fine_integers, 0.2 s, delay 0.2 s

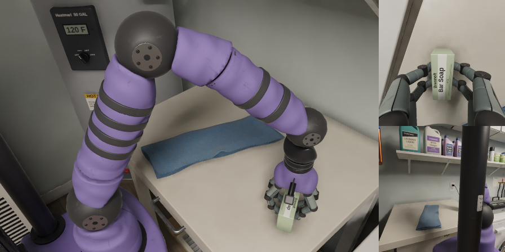R 437 -225 938, 0 0 -100, -50 87 0, 30, tips 19 -22 146, 18 24 146, -18 23 146, -18 -24 146. Camera 18 -472 1582, 42 65 -63, 80 -60 -9
43726,-22540,93813,8094,-30332,-27,3025,1858,-2192,14629,1842,2433,14614,-1842,2274,14635,-1842,-2351,14602

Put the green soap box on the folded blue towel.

43837,-21230,97352,8096,-30341,-20,1524,1858,-1289,14331,1842,1229,14294,-1842,982,14241,-1842,-1090,14247
